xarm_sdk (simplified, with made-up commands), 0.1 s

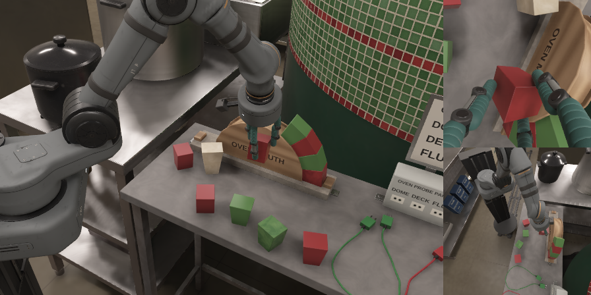R 587 195 167, 16 29 -95, -48 86 18, 58. Base. Camera 319 -624 819, 16 77 -62, 98 -17 3
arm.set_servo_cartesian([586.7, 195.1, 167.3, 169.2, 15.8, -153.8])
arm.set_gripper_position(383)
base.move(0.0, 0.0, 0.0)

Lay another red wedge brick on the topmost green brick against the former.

arm.set_servo_cartesian([595.4, 203.4, 190.8, 170.6, 14.9, -171.9])
arm.set_gripper_position(310)
